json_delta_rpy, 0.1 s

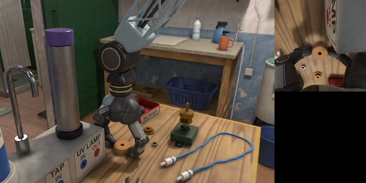R 717 210 8, -1 0 -100, 88 47 -1, 48, tips 0 -38 162, 30 123 159, 0 33 162, -30 122 159. Camera 165 416 429, 84 -39 -38, -41 -91 2

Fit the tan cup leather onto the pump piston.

{"arm": {"position": {"x": -0.2, "y": 0.3, "z": 1.9}, "grip": 0.21, "thumb": {"thumb_x": 0.0, "thumb_y": 1.2, "thumb_z": -1.4}, "index": {"index_x": 0.0, "index_y": -3.4, "index_z": 2.7}, "middle": {"middle_x": 0.0, "middle_y": -1.0, "middle_z": -1.5}, "ring": {"ring_x": 0.0, "ring_y": -2.3, "ring_z": 1.5}}}
